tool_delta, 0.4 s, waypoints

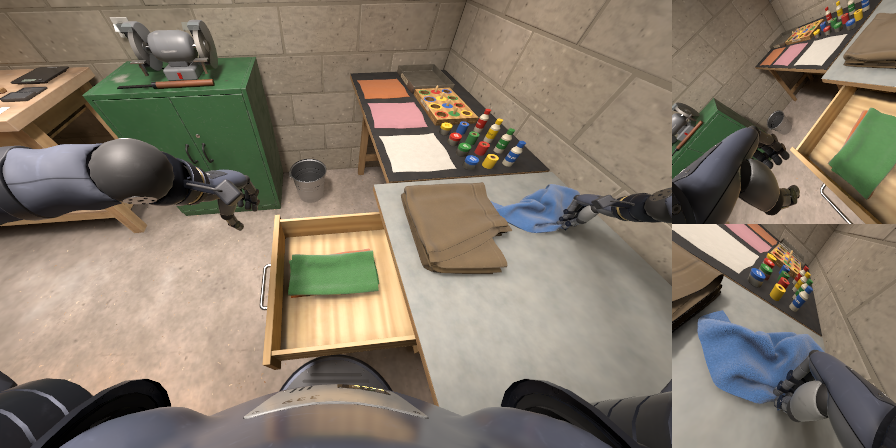R 683 532 408, 0 100 0, 15 0 99, 0, tips 14 40 125, 21 51 126, 2 48 125, -13 47 122, -27 49 110. L -192 366 302, 0 100 0, -26 0 -97, 38, tips 15 -21 124, 21 -73 125, 4 -73 125, -13 -74 122, -27 -76 109. Base. Head 0 53. Camera 1367, 0 80 61, 100 0 0

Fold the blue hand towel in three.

R496470440500500499500t506535482i497478490m503492495l500500500 L500500499501500500501t500501500i500500500m500500500r500500500l500500500 B500500501 E500500
